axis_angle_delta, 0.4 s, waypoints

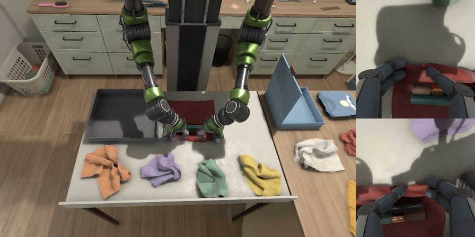R 326 -83 18, 0 0 -100, -5 -100 0, 36, tips 0 -27 145, 12 26 147, -12 26 147. L 331 79 18, -1 0 -100, 1 -100 0, 36, tips 0 27 145, 12 -26 147, -12 -26 147. Base. Camera 780 -110 868, -55 4 -83, 3 100 3

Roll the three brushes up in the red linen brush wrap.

right position: 0.6 0.0 -0.2; rotation: 0.78 -0.24 0.58 0.5; gripper: 3.6; thumb: 0.0 0.0 0.0; index: 0.0 0.0 0.0; middle: 0.0 0.2 0.1
left position: 0.6 0.0 0.0; rotation: 0.85 -0.49 -0.20 0.7; gripper: 3.7; thumb: 0.0 0.0 0.0; index: 0.0 0.0 0.0; middle: 0.0 -0.2 0.1
base: -0.1 0.0 0.0
